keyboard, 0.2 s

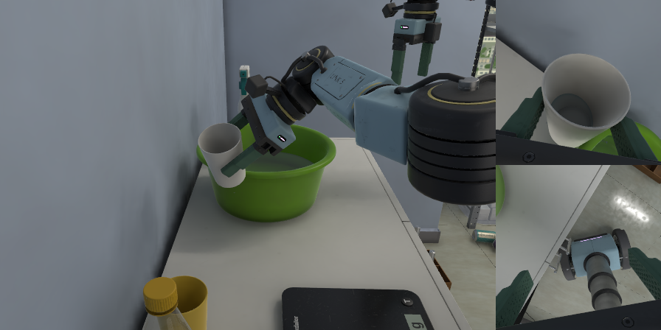R 363 205 909, 0 100 0, 74 0 67, 110. L -44 278 644, -75 65 7, -23 -37 90, 68. Camera 1345, -1 42 91, 100 2 0

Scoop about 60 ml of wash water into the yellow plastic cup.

L> a18 f20 s39 i3 q1 j3 x10
